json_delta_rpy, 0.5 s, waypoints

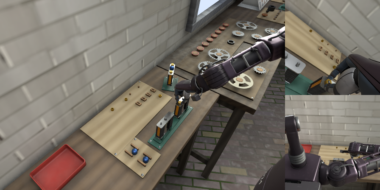R 436 -243 971, 0 0 -100, 99 -15 0, 2, tips 13 29 105, 15 50 107, 5 38 59, -8 35 52, -18 34 47. Base. Camera 223 276 1536, 44 -56 -70, -79 -62 1

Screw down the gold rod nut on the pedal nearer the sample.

{"arm": {"position": {"x": -0.1, "y": 0.0, "z": -0.1}, "grip": 0.07, "thumb": {"thumb_x": -7.5, "thumb_y": -1.9, "thumb_z": -0.4}, "index": {"index_x": 8.1, "index_y": 1.5, "index_z": -0.5}, "middle": {"middle_x": 0.0, "middle_y": -0.1, "middle_z": -0.4}, "ring": {"ring_x": -0.1, "ring_y": 0.0, "ring_z": -0.3}, "little": {"little_x": 0.5, "little_y": 0.0, "little_z": -0.5}}, "base": {"forward": 0.0, "left": -0.1, "turn_left": 0.0}}
